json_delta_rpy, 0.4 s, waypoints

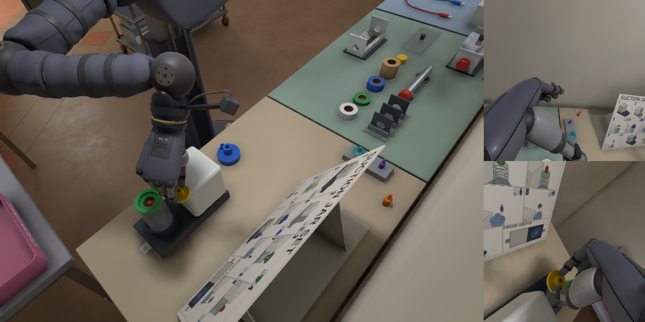R 475 -486 180, -9 -4 -100, 42 -91 0, 11, tips 14 28 125, 15 62 126, 7 45 62, -10 42 56, -22 41 51. L 606 97 376, 4 -81 -59, -100 -8 4, 96, tips 15 12 123, 21 -106 124, 4 -106 125, -13 -107 122, -28 -104 102. Camera 808 -628 683, -44 43 -79, 77 63 -9

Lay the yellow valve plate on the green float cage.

{"right": {"position": {"x": -48.9, "y": -36.6, "z": -4.4}, "rotation": {"roll": -1.9, "pitch": 3.5, "yaw": -5.0}, "grip": 0.00, "thumb": {"thumb_x": 1.5, "thumb_y": 12.7, "thumb_z": -3.5}, "index": {"index_x": 2.3, "index_y": -11.3, "index_z": -3.3}, "middle": {"middle_x": 0.0, "middle_y": 0.0, "middle_z": -0.1}, "ring": {"ring_x": -0.4, "ring_y": 0.2, "ring_z": -0.2}, "little": {"little_x": 0.3, "little_y": 0.2, "little_z": -0.3}}, "left": {"position": {"x": -0.2, "y": 0.0, "z": 0.2}}}
